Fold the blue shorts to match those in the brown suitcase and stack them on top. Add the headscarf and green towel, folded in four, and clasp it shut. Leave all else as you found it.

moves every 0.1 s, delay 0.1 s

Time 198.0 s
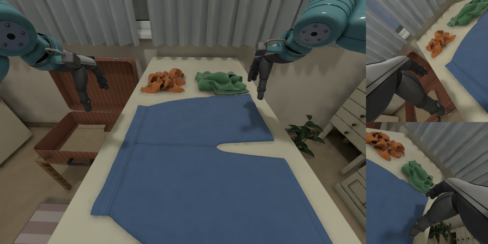C541 R557558361500600507505493600086t515497625i521596626m504599625e609519283 L440558347501600507495507400078t515497626i521407626m504400626e395554279 E495541

R510508524500499500500t500502500i500496500m500495500e494501507 L511507517t500504498i500500499m500504499
R510508524t500504499m500495500e492502507 L511508517t500500499i500502500m500505500
R510507524500500500500t499506499i500496500m500495500 L511508517500500500500t500496500i500504500m500505500
R510508524t499501499i500496500m500495500 L510508517t500496500i500504500m500505500
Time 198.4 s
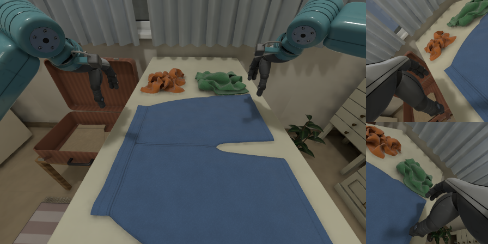C541 R560561370500600507505493600078t516500625i521593626m504594625e606520285 L444561353500600507496507400078t515500624i521407626m504405625e400554282 E495541

R510508524500500500500t500503500i500496500m500495500 L511508517500500500500t500495500i500504500m500505500
R509508524t500503500i500496500m500495500 L511508517t500495500i500504500m500505500
R509508524499500500500t500504500i500496500m500495500 L511508517499500500500t500495500i500504500m500505500
R510508524t500504500i500496500m500495500 L511507517t500495500i500504500m500505500
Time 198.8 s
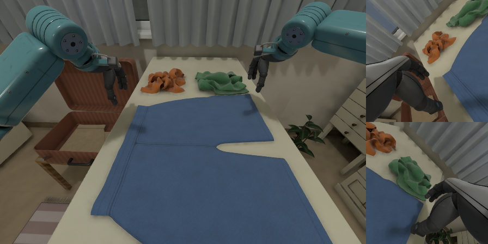C541 R565565381500600505505495600068t515505625i521587626m504588625e600524291 L450565361500600505496505400066t515493624i521413626m504412625e408554286 E495541

R510508523t500504500i500496500m500495500 L511508517t500495500i500504500m500505500
R509512521t500504500i500496500m500496500 L509512515i500504500m500505500
R507516519t500504500i500496500m500495500 L507517514t500495500m500502500
R507519517t500504500i500496500 L507520513t500485498i500509499m500505499
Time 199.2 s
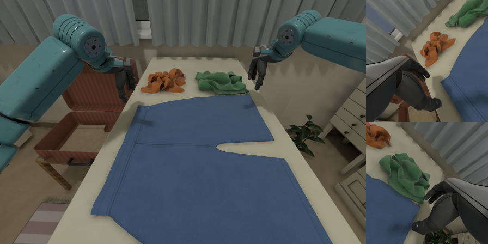C541 R569570390500600505505495600058t515509625i521582626m504582625e594528296 L454570368500600505496505400056t515488624i521417626m504417625e413554289 E495541

R507520516t500504500i500496500m500496500 L507520512t500497500i500504500m500504500
R507520516500499500500t500504500 L507520512t500495500i500505500
R506519515t500504500 L506519511t500504501i500499500
R504512510t500508499i500494499m500497499 L504512507
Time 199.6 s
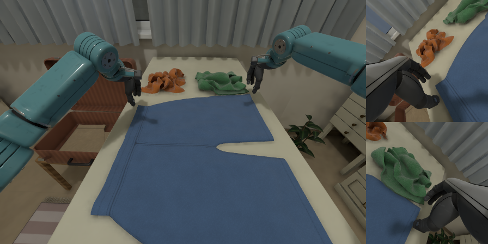C541 R572578397500600505504495600050t515514625i521579626m504578625e586534300 L457578373500600505496505400044t515482624i521423625m504421625e418557289 E495541

Rt500501500i500499500m499500500 Lt500503500
R500499500
Rt500498500m500501500
L500501500
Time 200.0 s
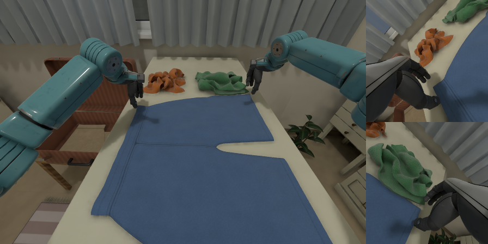C541 R572579398500600505504495600047t515515624i521577626m504578625e585535300 L457579374500600505496505400048t515484624i521422625m504421625e418557290 E495541

hold
hold
hold
R499504498 L502503500
R498509496 L504507500
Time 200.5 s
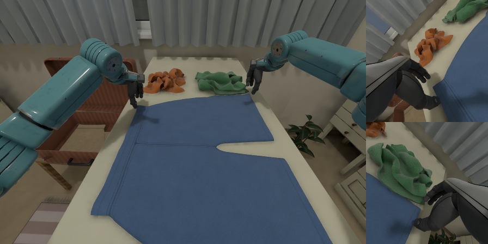C541 R572579398500600505504495600047t515516624i521577626m504578625e585535300 L457579374500600505496505400048t515485624i521422625m504421625e418558290 E495541

R497511495e508499497 L505510499
R497510495 L504510499
R498509496501501500500 L504510499500499500500
R498511496 L504510500
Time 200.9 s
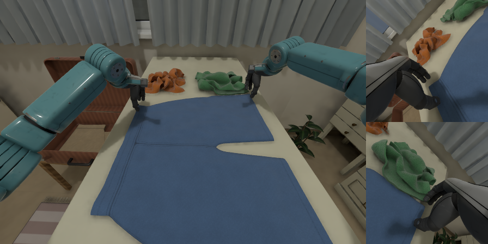C541 R571583396500600505504495600047t515516624i521578626m504578625e589535299 L459583373500600505496505400048t515485624i521422625m504421625e419560289 E495541

R499511498 L502510500
R500510499 L500510500
R500506500 L499507500
R500503500
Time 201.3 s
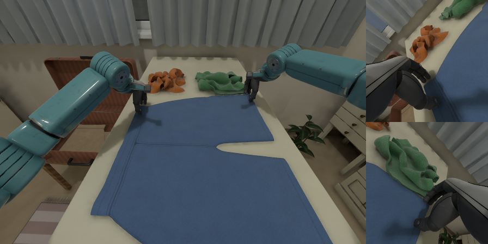C541 R571587395500600506505494600047t515516624i521578626m504578625e590536298 L460587373500600505496505400048t515485624i521422625m504421625e419562289 E495541

L500500500
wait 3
R500501500 L500501500
R500503500 L500502500
R500504501 L500503500
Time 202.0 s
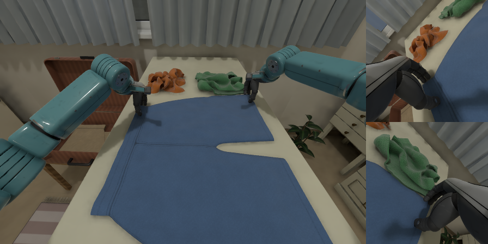C541 R571589395500600506505494600047t515516624i521578626m504578625e590537299 L460588373500600505496505400048t515485624i521422625m504421625e419563289 E495541

R500504501 L500503500
R500504500 L500504500
L500504501
R500505500 L500505501
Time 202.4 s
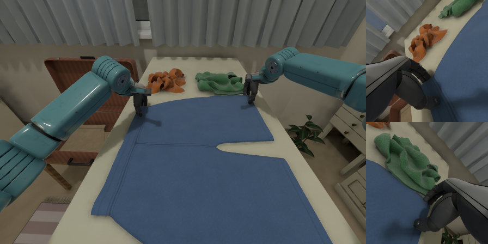C541 R570589396500600506505494600048t515515624i521578626m504578625e590537299 L460589374500600506496506400048t515484624i521422625m504421625e419563289 E495541

hold
hold
Rt501500501
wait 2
Lt500500501
R501505501
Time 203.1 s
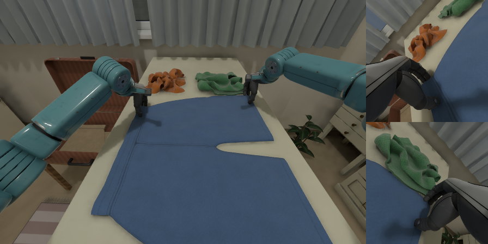C541 R571589396500600506505494600047t515516625i521578626m504578625e590537299 L460589374500600505496505400048t515484625i521422625m504421625e420563289 E495541

hold
Rt501499500 Lt501501500
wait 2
R500505501499500500500 L500504501499500500500
R500504501498500500500t502499500 L500504501497500500500
R500504501498500500500 L500504501496500500500
